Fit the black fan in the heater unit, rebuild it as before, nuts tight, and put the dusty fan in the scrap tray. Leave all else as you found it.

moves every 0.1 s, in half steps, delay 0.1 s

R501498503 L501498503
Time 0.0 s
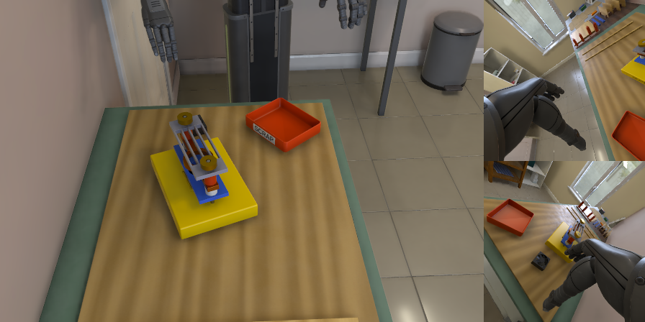C542 R453640511500600500534500406080t513490603i518589604m503590605r489590602l476588586e421624598 L543608479500600500466500594081t513510603i518411604m503410605r489410602l476412586e593545548

hold
Li501500500r500509501l500502501
Lm501500500r500536496l502520506
Li502500500m502500500r502554473l505545497
Lr502545456l506552474
Lr502522459l504534460
Ll502512467
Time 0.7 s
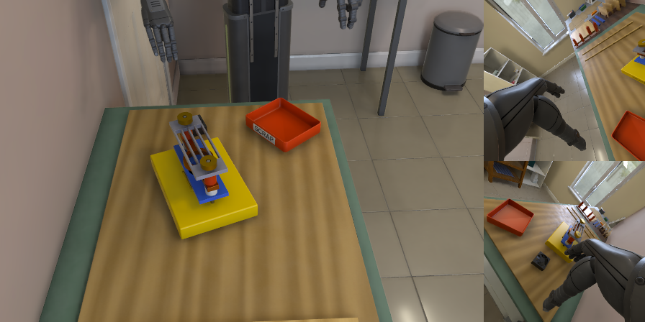C542 R453640511500600500534500406080t513490603i518589604m503590605r489590602l476588586e421624598 L543608479500600500466500594081t513510603i519411604m505410605r491463579l480456584e593545548

Ll500501487
Li500501500r500499497l500499495
L507504504500504500500t500494501i500509501m500506500
L514512503500510500500t500489501i500514501m500512500
L529526501500520500500t500489501i500514501m500512500
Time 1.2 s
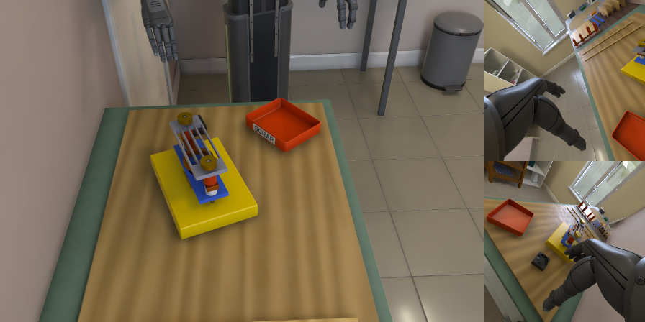C542 R453640511500600500534500406080t513490603i518589604m503590605r489590602l476588586e421624598 L543608479500600500466500594081t513510604i520414605m505411605r491466556l482467551e594545548

L541538498500530500500t500488500i500512500m500512500
L551548496499538502500t500488500i500504500m500512500
L555554496499542502500t500494500i500504500m500505500
L558556495500544500500t500494500i500503500m500505500
L556556495498544499500t500494500i500504500e554534518
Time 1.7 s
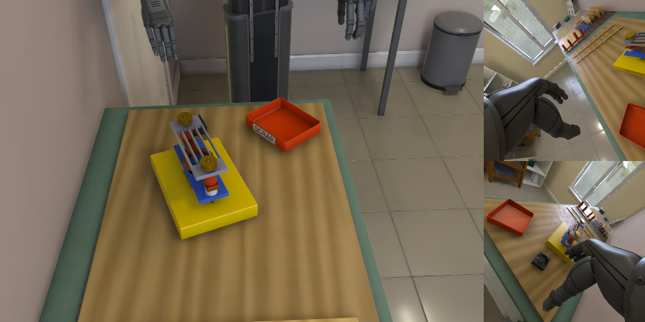C542 R453640511500600500534500406080t513490603i518589604m503590605r489590602l476588586e421624598 L551616478500600500487500599050t513492605i520429606m505430605r491466555l482467550e604550549

L556556495498544499500t501479497i499510499m500510498r500500498l501500498
L555556496499544502500t500496500i500502500m500503500r500501500l501500500
L557556497500544500500t500504500i500499500m500499500r500500501
L558556495500544500500m500496501
L558556495500542500500
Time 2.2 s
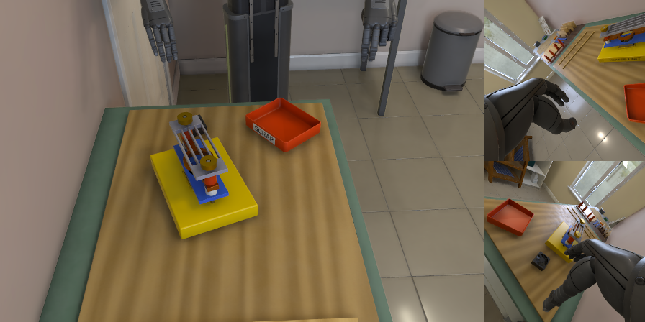C542 R453640511500600500534500406080t513490603i518589604m503590605r489590602l476588586e421624598 L562628476500600500520500598035t513483604i519435605m505435605r492466555l482467550e615559553

L555552496500542500500
L547546496497536501500
L539534497497528501500
L527524500497518501500
hold
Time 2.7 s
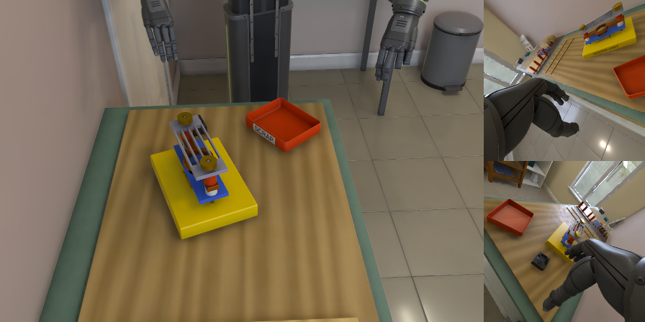C542 R453640511500600500534500406080t513490603i518589604m503590605r489590602l476588586e421624598 L573639475500600500546500589043t513489604i520433605m505433605r492466556l482467550e621570555

hold
L501498503500502500500
hold
hold
hold
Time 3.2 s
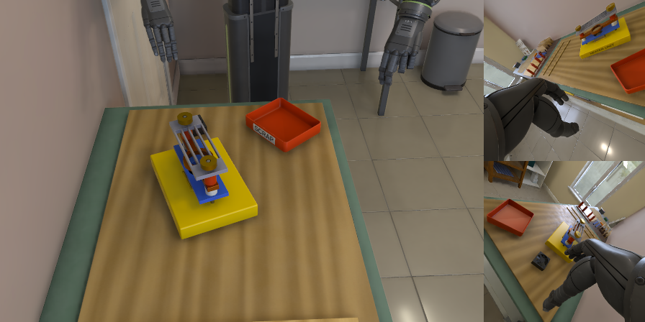C542 R453640511500600500534500406080t513490603i518589604m503590605r489590602l476588586e421624598 L575640474500600500550500586043t513489604i520433605m505433605r492466556l482467550e621572556

hold
hold
hold
L500498504
hold
hold
L500498504
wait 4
Ri501500500r500491501l500498501
Rm501500500r500464495l502480506
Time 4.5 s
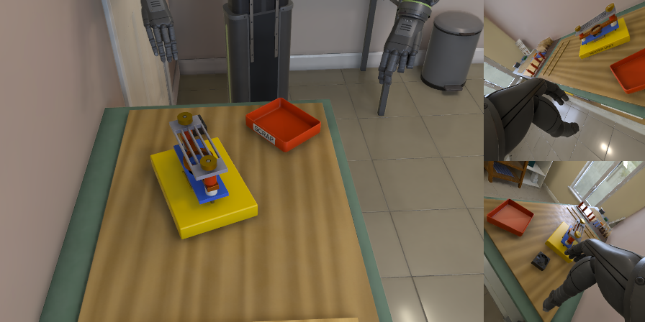C542 R453640511500600500534500406080t513490603i518589604m503590605r489590602l476588586e421624598 L574640475500600500550500586043t513489604i520433605m505433605r492466556l482467550e622572556

Ri502500500m502500500r502446473l505455497
Rr502455456l506448474
Rl504466460
Rr501496480l502488467
Rl500499487
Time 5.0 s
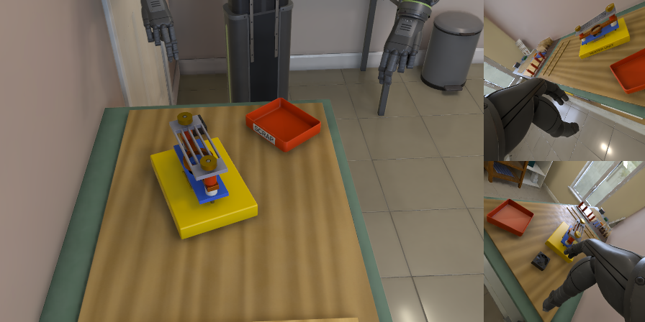C542 R453640511500600500534500406080t513490603i520589604m505590605r491533561l482532559e421624598 L574640475500600500550500586043t513489604i520433605m505433605r492466556l482467550e622572556

Rr500501496l500500496
R504500502r500501496l500501498
R510502498500500496500r500500498l501500499
R524506492501500489500r500500499l500500499
R543510486504500484500
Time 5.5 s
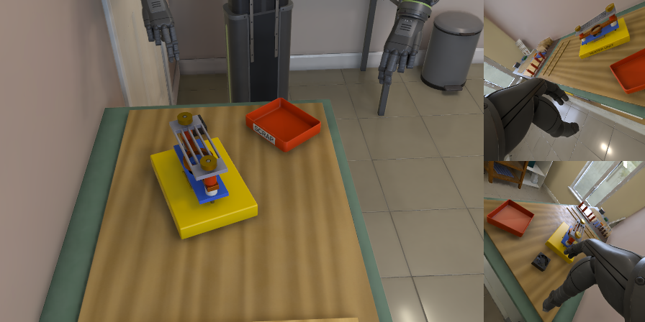C542 R454641511501600500534500406080t513489603i520589604m505590605r492534556l482532551e421624598 L574640475500600500550500586043t513489604i520433605m505433605r492466556l482467550e622572556

R566516479505500476500e522530460
R589518470508498470500e529538447
R611518466509498464500e539544435
R633514461511496461500
R656508461514492458500
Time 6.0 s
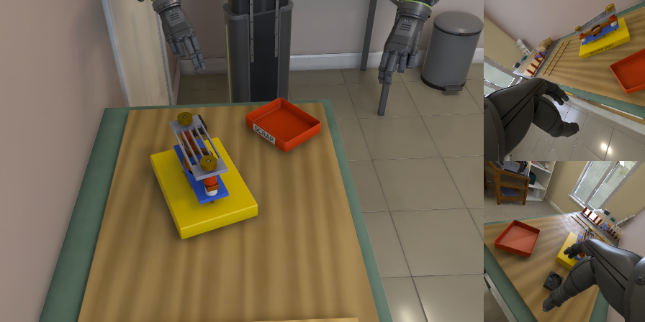C542 R471644504521598505534498406080t513489603i520589604m505590605r492534556l482532550e426630589 L574640475500600500550500586043t513489604i520433605m505433605r492466556l482467550e622572556

R674500464519488458500e559536395
R690492469521484459500e564528385
R700484479522482464500e569516376
R707476492521480470500e575506368
R706472504521478479500e579490363 Le496494498
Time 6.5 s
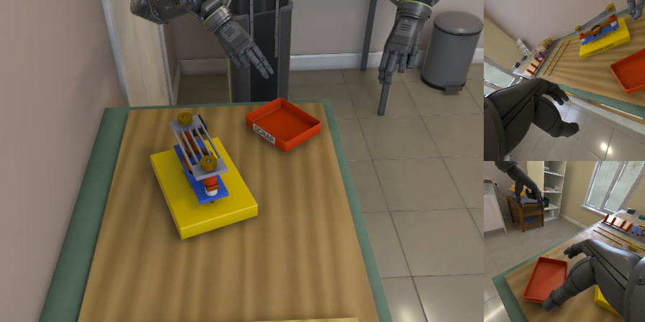C542 R510644497546586522543500410080t513489603i520589604m505590605r492534556l482532550e437637566 L574640475500600500550500586043t513489604i520433605m505433605r492466556l482467550e622572556

R699474514521478490500e580472361
R683480522518478500500e580454361
R664488526513482511500e576436366
R637500521508486520500e572422373
R608510511502494528500e568406382
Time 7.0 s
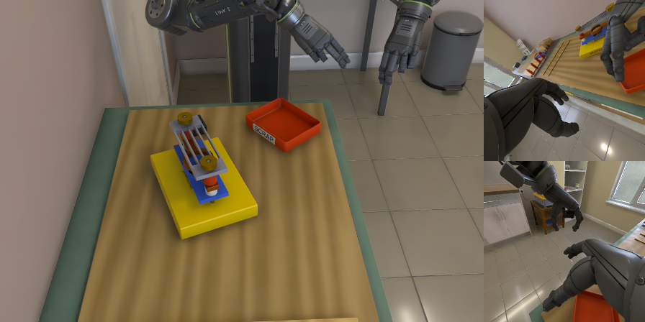C542 R549640499543581540556511418080t513489603i520589604m505590605r492534556l482532550e453631537 L575640475500600500550500586043t513489604i520433605m505433605r492466556l482467550e621570556

R579520495496500531500e560396393
R548526475489508535500e552386405
R521530453484516537500e545382419
R495526428479522538500e538378432
R476518410475526537500e531380446
